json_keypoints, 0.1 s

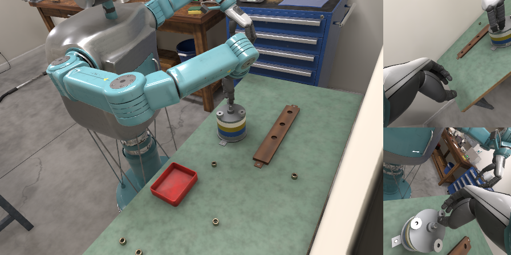R 503 -45 119, 1 -1 -100, -44 90 -1, 20, tips 16 29 124, 23 64 126, 7 64 125. L 468 225 168, 0 0 -100, -97 25 0, 27, tips 15 -26 125, 23 -68 126, 6 -68 126. Base. Camera 722 -700 606, -38 66 -65, 91 39 -14
{"right": {"points": [502.0, -43.0, 239.0, 511.6, -62.7, 119.3, 493.7, -26.5, 118.8], "thumb": [16.3, 29.0, 124.4], "index": [23.5, 64.4, 126.2], "middle": [6.6, 64.4, 125.3]}, "left": {"points": [467.6, 224.9, 288.5, 445.1, 230.7, 168.4, 490.6, 219.0, 168.6], "thumb": [15.0, -25.8, 124.6], "index": [23.4, -68.1, 125.8], "middle": [6.3, -67.6, 125.5]}, "base": [0.0, 0.0, 0.000]}

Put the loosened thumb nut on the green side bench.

{"right": {"points": [501.8, -43.5, 242.5, 500.8, -66.9, 122.5, 502.3, -20.4, 122.5], "thumb": [15.3, 26.6, 124.4], "index": [23.2, 68.7, 126.2], "middle": [6.6, 67.4, 125.4]}, "left": {"points": [467.6, 225.6, 288.4, 445.0, 231.4, 168.3, 490.7, 219.7, 168.4], "thumb": [15.0, -25.5, 124.7], "index": [23.4, -67.9, 126.0], "middle": [6.2, -67.4, 125.7]}, "base": [-0.1, -0.1, 0.000]}
